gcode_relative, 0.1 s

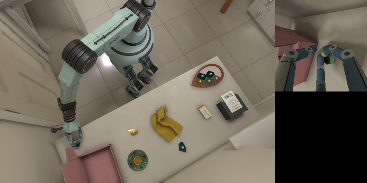R 88 -684 821, 53 -59 -61, -41 45 -79, 15, tips 0 -19 147, 13 6 146, -12 6 146. Base. Camera 365 -456 1933, -16 20 -97, 78 63 0

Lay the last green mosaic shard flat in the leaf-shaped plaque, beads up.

G91 G1 X0.5 Y2.5 Z0.0 A0.4 B0.0 C0.2 S0.0
